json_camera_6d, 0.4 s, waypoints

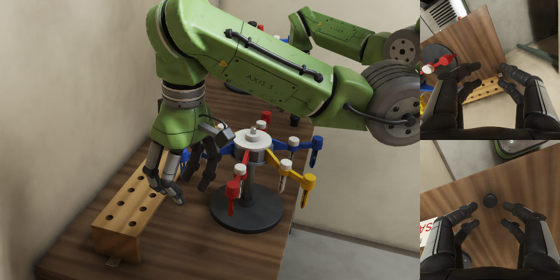R 249 -104 1300, -3 85 52, -56 42 -71, 42, tips 19 -29 147, 18 29 147, -18 29 147, -18 -29 147. L -42 71 672, -3 85 53, -70 36 -62, 31, tips 18 23 147, 18 -24 147, -18 -23 146, -18 23 147. Base. Camera 647, 3 -85 -52
{"right": {"position": [0.249, -0.104, 1.300], "rotation": [0.826, 0.316, -0.467, -0.564, 0.417, -0.713], "gripper": 0.042, "thumb": [0.019, -0.029, 0.147], "index": [0.018, 0.029, 0.147], "middle": [-0.018, 0.029, 0.147], "ring": [-0.018, -0.029, 0.147]}, "left": {"position": [-0.042, 0.071, 0.672], "rotation": [0.718, 0.388, -0.579, -0.696, 0.359, -0.623], "gripper": 0.031, "thumb": [0.018, 0.023, 0.147], "index": [0.018, -0.024, 0.147], "middle": [-0.018, -0.023, 0.146], "ring": [-0.018, 0.023, 0.147]}, "base": [0.000, 0.000, 0.000]}

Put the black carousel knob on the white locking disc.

{"right": {"position": [0.247, -0.067, 1.323], "rotation": [0.826, 0.316, -0.467, -0.563, 0.418, -0.713], "gripper": 0.042, "thumb": [0.019, -0.029, 0.147], "index": [0.018, 0.030, 0.146], "middle": [-0.018, 0.029, 0.147], "ring": [-0.018, -0.029, 0.147]}, "left": {"position": [-0.042, 0.071, 0.671], "rotation": [0.718, 0.388, -0.578, -0.696, 0.359, -0.622], "gripper": 0.031, "thumb": [0.018, 0.024, 0.147], "index": [0.018, -0.023, 0.146], "middle": [-0.018, -0.023, 0.146], "ring": [-0.018, 0.023, 0.147]}, "base": [0.000, 0.000, 0.000]}
